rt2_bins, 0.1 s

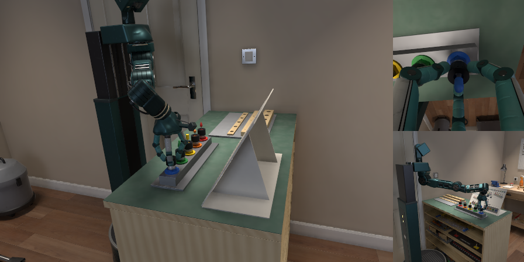R 460 -436 951, 0 0 -100, -53 -85 0, 33, tips 0 -25 152, 22 12 153, -22 13 153. Base. Camera 905 -1141 1332, -41 85 -33, 91 42 -7

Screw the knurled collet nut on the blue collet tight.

0 128 128 128 128 128 128 227 128 129 126 124 126 125 132 126 125 128 128 128
